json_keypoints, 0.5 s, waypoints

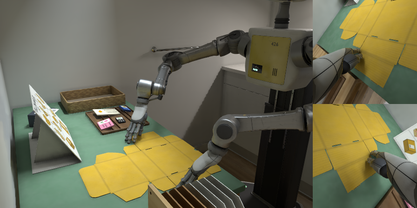R 662 -265 823, -28 -16 -95, 82 47 -32, 40, tips 30 105 101, 29 155 104, 5 167 108, -19 156 105. L 664 255 823, -27 16 -95, -82 47 32, 39, tips 31 -105 101, 28 -152 108, 5 -167 108, -19 -153 109. Base. Camera 1198 840 1396, -46 -83 -33, -88 48 0
{"right": {"points": [695.0, -245.9, 936.6, 636.9, -279.2, 832.6, 686.4, -251.1, 813.4], "thumb": [30.5, 104.9, 100.9], "index": [28.8, 155.0, 104.3], "middle": [4.6, 167.3, 107.6], "ring": [-18.7, 156.2, 105.4]}, "left": {"points": [696.2, 235.0, 936.8, 639.7, 268.6, 832.2, 687.9, 240.9, 813.7], "thumb": [30.5, -104.9, 100.8], "index": [28.5, -152.1, 108.3], "middle": [4.8, -167.2, 108.1], "ring": [-18.6, -153.3, 109.4]}, "base": [0.0, 0.0, 0.000]}

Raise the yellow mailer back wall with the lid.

{"right": {"points": [656.8, -245.1, 935.6, 597.5, -278.8, 832.8, 644.3, -252.1, 813.0], "thumb": [30.7, 104.9, 101.1], "middle": [4.6, 161.9, 114.3]}, "left": {"points": [658.6, 234.6, 935.3, 600.1, 269.0, 832.3, 647.1, 241.9, 812.7], "thumb": [30.7, -105.0, 101.0], "index": [29.0, -154.4, 105.9], "middle": [5.0, -163.6, 112.3], "ring": [-18.9, -156.6, 105.1]}}
